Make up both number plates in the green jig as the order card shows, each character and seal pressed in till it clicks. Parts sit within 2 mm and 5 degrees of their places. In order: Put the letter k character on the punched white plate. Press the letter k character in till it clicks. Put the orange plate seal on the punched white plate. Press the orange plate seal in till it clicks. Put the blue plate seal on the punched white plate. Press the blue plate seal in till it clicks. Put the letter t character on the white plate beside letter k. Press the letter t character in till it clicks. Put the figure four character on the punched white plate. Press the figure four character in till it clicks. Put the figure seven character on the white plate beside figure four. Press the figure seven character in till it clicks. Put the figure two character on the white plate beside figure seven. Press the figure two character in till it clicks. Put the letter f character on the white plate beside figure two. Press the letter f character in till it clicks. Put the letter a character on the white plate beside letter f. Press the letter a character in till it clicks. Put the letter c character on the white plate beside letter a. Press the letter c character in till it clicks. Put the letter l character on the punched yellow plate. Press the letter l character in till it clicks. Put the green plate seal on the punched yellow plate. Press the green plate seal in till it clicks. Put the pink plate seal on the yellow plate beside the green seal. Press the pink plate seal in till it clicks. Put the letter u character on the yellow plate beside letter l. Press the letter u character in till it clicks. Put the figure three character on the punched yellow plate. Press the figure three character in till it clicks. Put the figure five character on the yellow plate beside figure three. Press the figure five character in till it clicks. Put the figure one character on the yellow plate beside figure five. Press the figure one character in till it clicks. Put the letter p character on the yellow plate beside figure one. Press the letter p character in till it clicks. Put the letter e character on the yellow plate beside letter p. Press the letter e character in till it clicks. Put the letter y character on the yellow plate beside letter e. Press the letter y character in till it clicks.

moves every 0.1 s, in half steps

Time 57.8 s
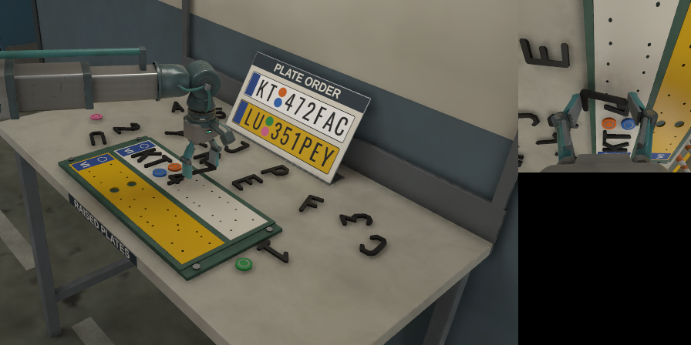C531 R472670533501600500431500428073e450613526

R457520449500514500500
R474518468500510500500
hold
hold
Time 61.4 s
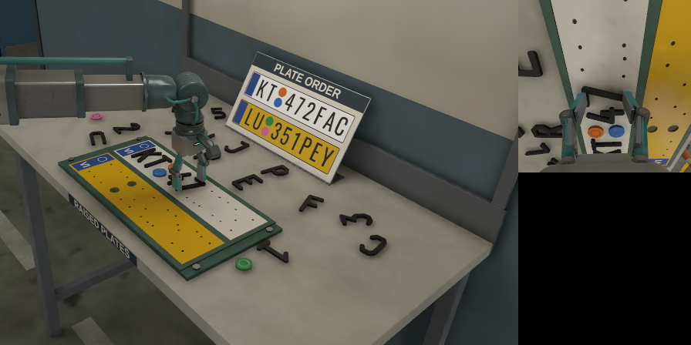C531 R467675528500600500427500432060e443617520

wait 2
R500506500
R500514500
R500524500
R500534500
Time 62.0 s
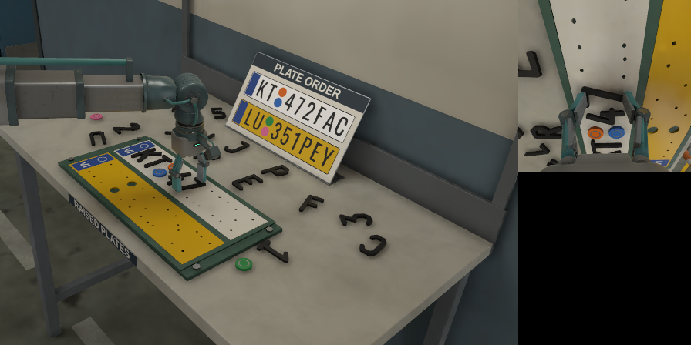C531 R467675528500600500427500432061e444617520

R500534500
hold
hold
R502508501
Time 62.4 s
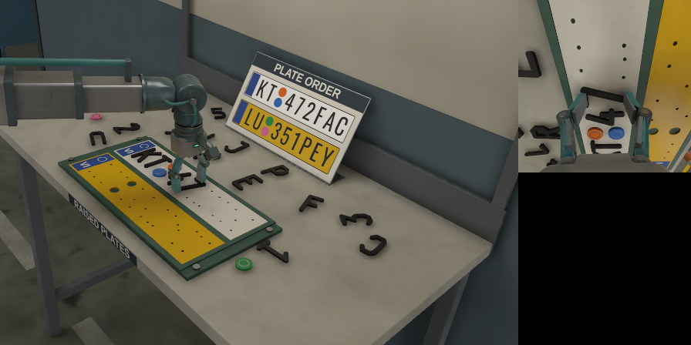C531 R467676527501600501427501432063e443618519

R500488504499500502510
R488476519499500502503
R471468540500500500522
R449470570500502500500
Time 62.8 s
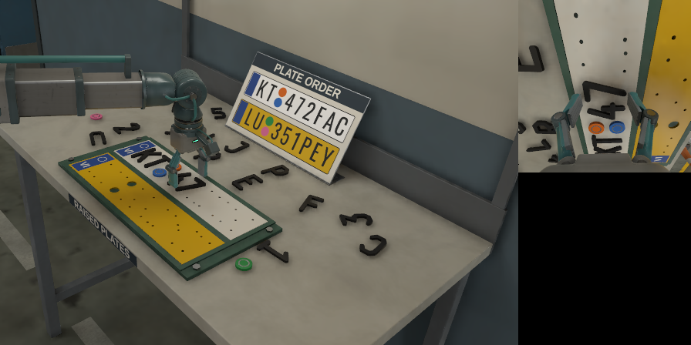C531 R465673530500600500427501432074e442615522

R433482594500504500500
R422490611
R415496619500504500500
R411498624500504500500
